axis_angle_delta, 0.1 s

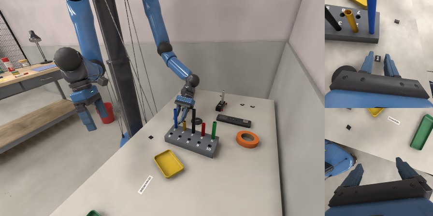R 490 -401 190, 24 2 -97, 73 -66 17, 94. L 548 -38 25, 14 -68 -72, -98 -20 0, 32. Base. Camera 994 -487 486, -67 53 -52, 66 75 -9

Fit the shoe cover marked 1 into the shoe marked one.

right position: 0.0 0.0 0.0
left position: 0.1 -0.1 -0.5; rotation: 0.58 -0.06 0.81 0.1
base: 0.0 0.0 0.0
